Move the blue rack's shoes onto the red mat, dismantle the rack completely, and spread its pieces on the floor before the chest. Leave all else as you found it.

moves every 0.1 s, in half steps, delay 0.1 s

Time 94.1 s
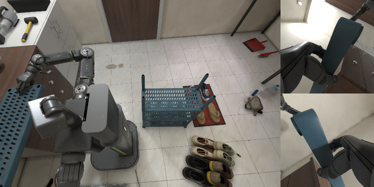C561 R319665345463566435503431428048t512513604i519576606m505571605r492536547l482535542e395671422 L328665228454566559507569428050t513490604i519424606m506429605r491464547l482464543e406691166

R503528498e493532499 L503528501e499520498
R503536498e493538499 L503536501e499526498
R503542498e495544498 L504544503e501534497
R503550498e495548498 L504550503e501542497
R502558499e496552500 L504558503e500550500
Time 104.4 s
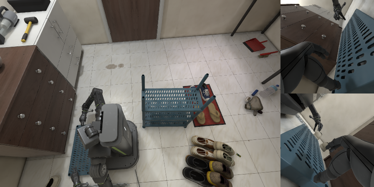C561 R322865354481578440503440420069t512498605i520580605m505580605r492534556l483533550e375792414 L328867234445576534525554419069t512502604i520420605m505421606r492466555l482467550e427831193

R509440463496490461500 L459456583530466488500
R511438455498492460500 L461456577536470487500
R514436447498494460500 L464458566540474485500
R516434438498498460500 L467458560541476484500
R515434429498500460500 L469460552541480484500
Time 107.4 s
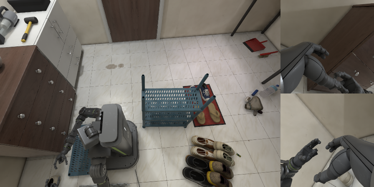C561 R327798245536506407407496464068t512499604i520580605m505580605r492534556l483533550e344814367 L324789221480504598598503519068t513501605i520420605m505421606r492466556l482467550e420828188

R496494484496508493500
R498498497
hold
hold
hold
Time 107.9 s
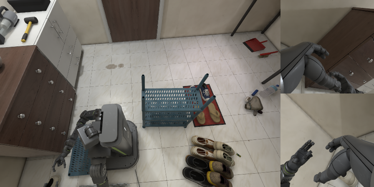C561 R327796241532502405405500468068t512499604i520580605m505580605r492534556l483533550e346820360 L326785217484501599599500516068t513501605i520420605m505421606r492466556l482467550e419825185

hold
L500498500
L502500499
hold
hold
L500498500
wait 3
B501498500
B503496500
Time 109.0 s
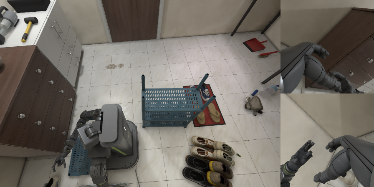C561 R327796241532502405405500468068t512499604i520580605m505580605r492534556l483533550e346820360 L326785217484501599599500516068t513501605i520420605m505421606r492466556l482467550e419825185

B504495500
B504495500
B503496500
hold
B501499500
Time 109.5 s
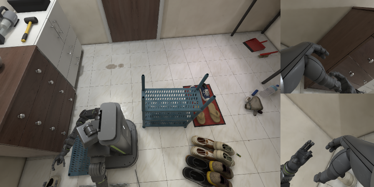C561 R325796244532502405405500468068t512499604i520580605m505580605r492534556l483533550e344820362 L324785219484501599599500516068t513501605i520420605m505421606r492466556l482467550e417825187

hold
B501498500
B502498500
B503497500
B503497500
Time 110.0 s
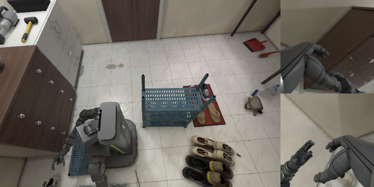C561 R324796244532502405405500468068t512499604i520580605m505580605r492534556l483533550e343820363 L323785220484501599599500516068t513501605i520420605m505421606r492466556l482467550e417825188

B502496501
B503496501
B503496500
B503496500
B503496500
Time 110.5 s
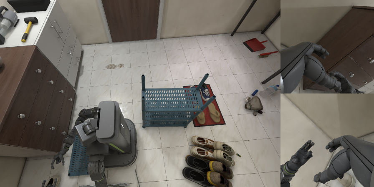C561 R322796246532502405405500468068t512499604i520580605m505580605r492534556l483533550e342820365 L322785222484501599599500516068t513501605i520420605m505421606r492466556l482467550e415825190

B503497500
B503497500
B502497500
B502498500
B501498500
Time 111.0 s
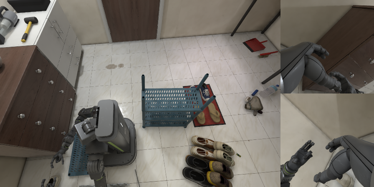C561 R321796248532502405405500468068t512499604i520580605m505580605r492534556l483533550e340820367 L320785223484501599599500516068t513501605i520420605m505421606r492466556l482467550e413825192

hold
hold
B500497500
B500492501
B500485501
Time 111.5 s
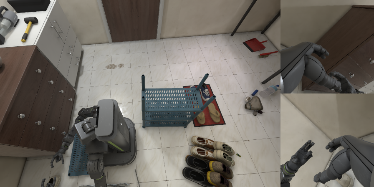C561 R320796249532502405405500468068t512499604i520580605m505580605r492534556l483533550e340820367 L320785225484501599599500516068t513501605i520420605m505421606r492466556l482467550e413825193

B500478501
B500471502
B500465502
B500460502
B500455503
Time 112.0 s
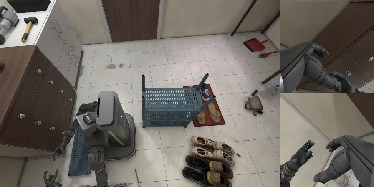C561 R319796264533502405405500467068t512499604i520580605m505580605r492534556l483533550e338820380 L319785239483501599599500517068t513501605i520420605m505421606r492466556l482467550e413825206

B500450504
B500445504
B500441504
B500437504
B500434504
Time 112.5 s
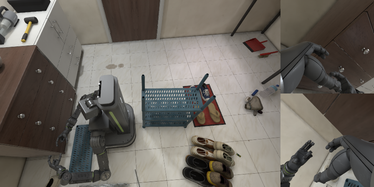C561 R318796292534502406406500466068t512499604i520580605m505580605r492534556l483533550e335820408 L318785267482501598598500518068t513501605i520420605m505421606r492466556l482467550e412825234

B500432504
B500430504
B500429504
B500429505
B500429505
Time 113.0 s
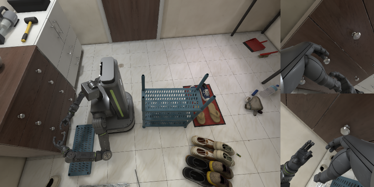C561 R315796328535502407406500465068t512499604i520580605m505580605r492534556l483533550e330820444 L315785304480501598598500520068t513501605i520420605m505421606r492466556l482467550e409825272

B500429504
B500430504
B500432505
B500435504
B500438504
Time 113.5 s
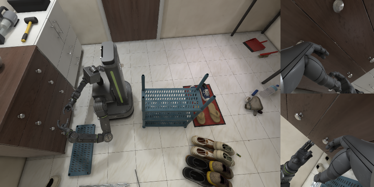C561 R311796365537502407407500463068t512499604i520580605m505580605r492534556l483533550e324820481 L312785340478501598598500522068t513501605i520420605m505421606r492466556l482467550e407825310

B500441504
B500445504
B500450503
B500456502
B500461502
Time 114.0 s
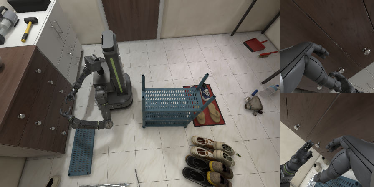C561 R308796392538502408408500462068t512499604i520580605m505580605r492534556l483533550e319820511 L309785367477501597597500523068t513501605i520420605m505421606r492466556l482467550e404825342

B500466502
B500473502
B500479502
B500485501
B500492500
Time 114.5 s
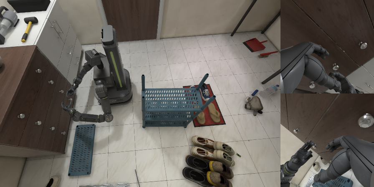C561 R306796408539502408408500461068t512499604i520580605m505580605r492534556l483533550e316820528 L307785383476501597597500524068t513501605i520420605m505421606r492466556l482467550e402825359

B498497502
B494495509
B487489519
B480483530
B474477540
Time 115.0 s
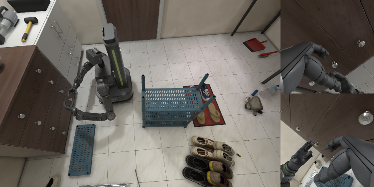C561 R310796410542502409409500458068t512499604i520580605m505580605r492534556l483533550e317820530 L312785385474501596596500526068t513501605i520420605m505421606r492466556l482467550e408825364

B468471549
B463466557
B459462563
B455458569
B453455573
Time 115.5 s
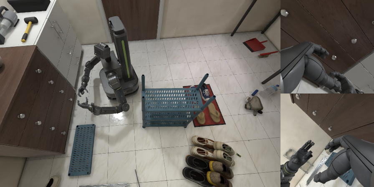C561 R338796413559502419419500441068t512499604i520580605m505580605r492534556l483533550e321820532 L345785390455501589589500545068t513501605i520420605m505421606r492466556l482467550e443825387

B451454576
B451453577
B451453576
B453455573
B455457570
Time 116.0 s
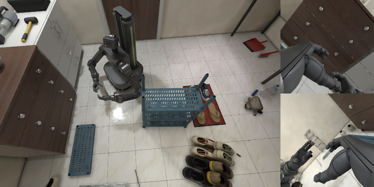C561 R381796431581502441441500419068t512499604i520580605m505580605r492534556l483533550e327820538 L394785410429501571571500571068t513501605i520420605m505421606r492466556l482467550e485825434

B458460566
B462465559
B467470551
B472475542
B478481533
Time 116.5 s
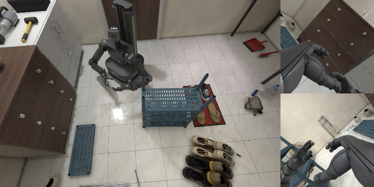C561 R407796451592502461461500408068t512499604i520580605m505580605r492534556l483533550e330820543 L425785434415501553553500585068t513501605i520420605m505421606r492466556l482467550e509825480

B485487523
B492493512
B498500504
B500507504
B500515509
